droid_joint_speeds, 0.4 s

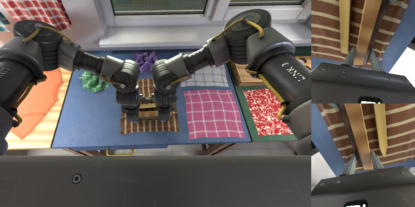R joints 81 0 -121 100 -62 -17 97, 406 -33 811, 6 0 -100, 100 5 6, 42. L joints 78 10 -116 107 -67 -22 98, 400 94 810, 5 0 -100, -100 -5 -5, 42. Torso joints 797. Base. Head 0 62. Camera 115 0 1474, 47 0 -88, 0 -100 0

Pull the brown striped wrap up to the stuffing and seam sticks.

[0.01, -0.05, -0.08, 0.11, -0.01, -0.26, 0.18, 0.64, -0.02, -0.04, -0.04, 0.11, -0.06, -0.28, 0.18, 0.64, 0.003, 0.000, 0.000, 0.000, 0.00, 0.00]
